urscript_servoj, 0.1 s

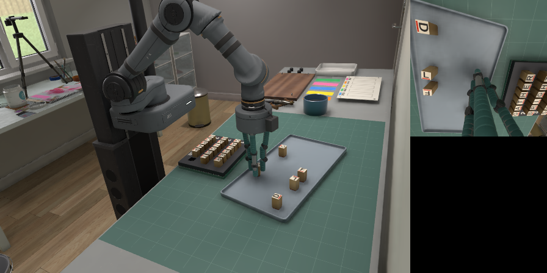R joints 71 -83 41 100 -12 45 47, 492 -72 35, 0 0 -100, -74 -68 0, 24. Torso joints 738. Base. Camera 791 -808 546, -48 76 -44, 87 48 -11
servoj([1.2475, -1.4463, 0.7143, 1.7461, -0.2080, 0.7888, 0.8219])
rq_move(207)
set_torso([0.738])
set_base([0.000, 0.000, 0.0000])

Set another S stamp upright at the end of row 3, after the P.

servoj([1.2430, -1.4418, 0.6955, 1.7478, -0.2138, 0.8085, 0.8163])
rq_move(228)
